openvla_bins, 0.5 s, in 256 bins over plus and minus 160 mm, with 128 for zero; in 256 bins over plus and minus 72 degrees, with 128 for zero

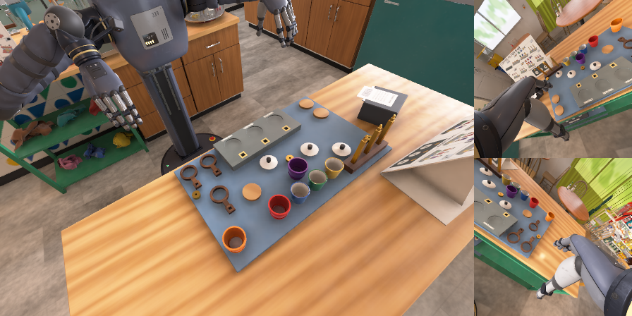R -294 -128 590, 10 62 78, 61 58 -54, 96, tips 15 -12 123, 21 106 124, 4 106 125, -13 107 122, -28 104 102. L 107 -376 675, 10 62 78, -61 -58 54, 96, tips 15 12 123, 21 -106 124, 4 -106 125, -13 -107 122, -28 -104 102. Base. Camera 589, -10 -62 -78

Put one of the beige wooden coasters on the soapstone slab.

128 128 128 128 128 128 255 128 128 128 128 128 128 128 128 128 128 128 128 128 128 128 128 128 128 128 128 128 255 128 128 128 128 128 128 128 128 128 128 128 128 128 128 128 150 128 128
